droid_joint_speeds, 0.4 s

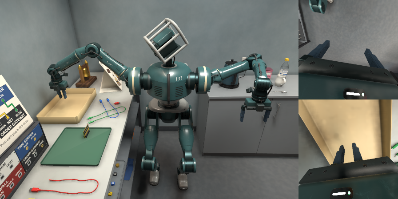R joints 3 135 -84 72 -16 64 105, 52 -741 119, -12 -2 -99, 6 100 -2, 25. L joints 34 113 -30 119 110 -86 16, 295 454 116, 0 0 -100, 0 100 0, 110. Torso joints 258. Base. Camera 1214 2 750, -87 -10 -49, -9 100 -4

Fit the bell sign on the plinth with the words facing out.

[-0.60, 0.31, 0.56, 0.56, -0.07, -0.18, 0.53, 0.78, 0.00, 0.00, 0.00, 0.00, 0.00, 0.00, 0.00, 0.00, 0.000, 0.000, 0.000, 0.000]
